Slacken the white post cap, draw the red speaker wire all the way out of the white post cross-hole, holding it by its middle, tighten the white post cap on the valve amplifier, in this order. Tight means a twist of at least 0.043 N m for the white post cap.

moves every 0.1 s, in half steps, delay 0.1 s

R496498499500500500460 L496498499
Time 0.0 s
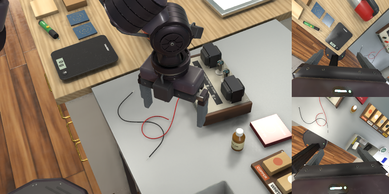C549 R500652360500600500587500451110e444542399 L426640487500600500587500451110e349550466

R500506514500500500460
R506516537500498500460
R512528563500496500500
R515538581500494500500
R516542590500494498460
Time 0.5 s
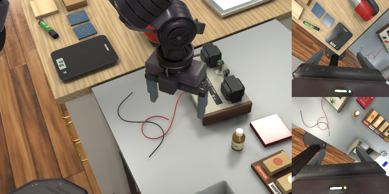C549 R503657370499600500588500453093e445544402 L426640487500600500587501451110e349550466

R518542592500494498460
R518542590500494500460
R518542590502494500471
R516542590502494498500
R518542592500494498500
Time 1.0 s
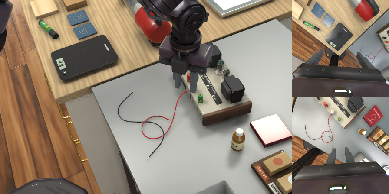C549 R509670396499600500591501458028e449550409 L426640487500600500587501451110e349550466

R518542592500494498500
R516542590500494500500
R517546586500494500500
R515554581502494498500
R512556563502494498500
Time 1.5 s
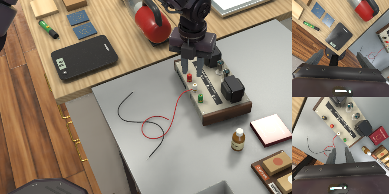C549 R515683421499600499593500463028e454561417 L426640487500600500587500451110e349550466

R507554535
R502542514500496498500
R497524504500496498500
R496510499
R496504499
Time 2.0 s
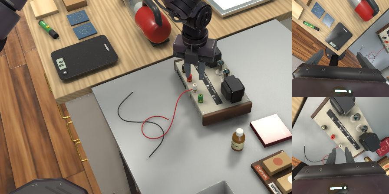C549 R517695428500600500594500467028e459572421 L426640487499600500587501451110e349550466

hold
hold
hold
hold
R496496497
R495494495
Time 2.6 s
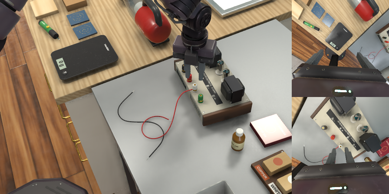C549 R517695428500600500594500467028e459572421 L426640487499600500587501451110e349550466

R494496497500498500500
hold
hold
R498512500
R500528500
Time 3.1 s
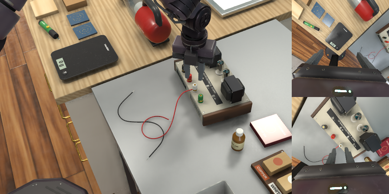C549 R517695428500600500595500468028e459572421 L426640487500600500587501451110e349550466

R500536500
R500534500
R496530499
R496526499
R496514499
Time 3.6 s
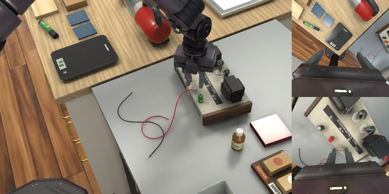C549 R517704428500600500595500468028e462579421 L427640487499600500587501451110e349550466

R496502499
hold
R496498499500500500472
hold
hold
hold
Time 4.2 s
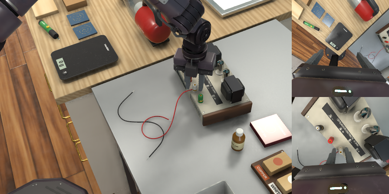C549 R517707428500600500595500468024e462581422 L426640487500600500587501451110e349550466

hold
hold
R496498499500492500500
R496498499500454500500e487530528
R498498500500412500500e469560558
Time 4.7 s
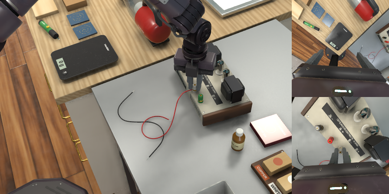C549 R517707428500600500595500470013e462581422 L426640487499600500587501451110e349550466

R496498499500394500500e467566556
R496498499500392500500
R496498499500392500500
R496498497500390498500
R496498497500390498500
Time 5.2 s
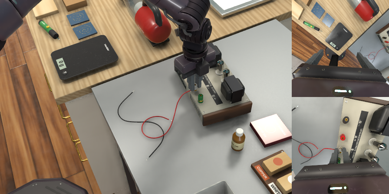C549 R517707428499600500581501559013e455593433 L426640487499600500587501451110e349550466

R496498497500390500500
R496498497500390500500
R498498498500390500500
R498498500500392500500e498528502
R498498500500392500500
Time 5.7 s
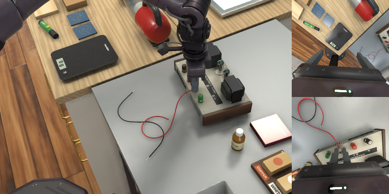C549 R517707428500600500489500599013e451603438 L426640487499600500587501451110e349550466

R498498500500392500500
R498498500500390500500
R498498500500390500500e498516498 L496500499
R496498499500400500500e505502497
R496498499500440500500
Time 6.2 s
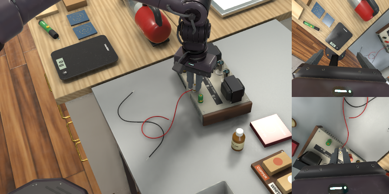C549 R517707428500600500408500540013e449610439 L426640487499600500587501451110e349550466

R496498501500480500500
hold
hold
hold
hold
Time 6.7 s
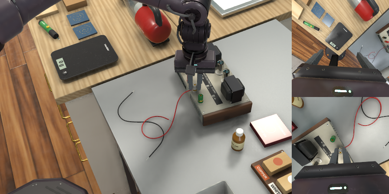C549 R517707428500600500401500514013e449610439 L426640487499600500587501451110e349550466

hold
hold
R496498501500492500500
R496498501500454500500e509492495
R496498501500414500500e505496497
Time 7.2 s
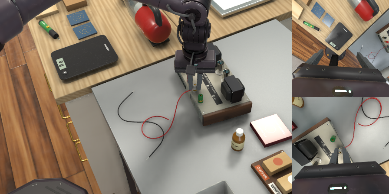C549 R517707428500600500401500511013e449610439 L426640487499600500587501451110e349550466

R496498501502396500500e503502496
R496498501502392500500e503504496
R496498501500392500500e505502497
R494498501500400500500e507498497
R494498501502438500500
